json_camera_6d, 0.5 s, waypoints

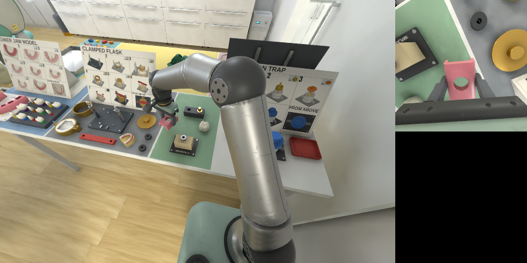R -143 -55 726, -1 60 80, -84 -44 32, 55. Camera 606, 0 -60 -80
{"arm": {"position": [-0.143, -0.055, 0.726], "rotation": [-0.547, 0.666, -0.506, -0.837, -0.442, 0.323], "gripper": 0.055}}

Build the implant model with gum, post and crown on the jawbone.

{"arm": {"position": [-0.084, -0.024, 0.633], "rotation": [-0.994, 0.088, -0.068, -0.111, -0.798, 0.593], "gripper": 0.042}}
